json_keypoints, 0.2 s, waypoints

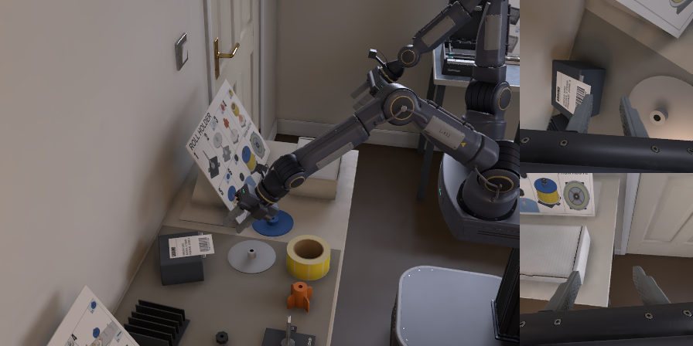R 471 -192 189, 69 13 -72, 18 -98 -1, 70. L 731 420 102, 63 20 -75, -67 -35 -66, 36. Base. Camera 385 1613 1141, 18 -80 -57, -98 -22 0
{"right": {"points": [388.9, -208.0, 274.7, 463.0, -148.0, 189.1, 479.3, -236.7, 188.5]}, "left": {"points": [654.7, 396.2, 191.9, 712.0, 409.7, 83.7, 749.4, 429.4, 120.5]}, "base": [0.0, 0.0, 0.000]}

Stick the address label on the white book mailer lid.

{"right": {"points": [388.8, -207.7, 274.5, 463.1, -147.9, 188.9, 479.2, -236.7, 188.4]}, "left": {"points": [668.7, 426.4, 182.7, 731.5, 451.3, 79.7, 766.8, 466.9, 120.2]}, "base": [0.1, 0.0, 0.000]}
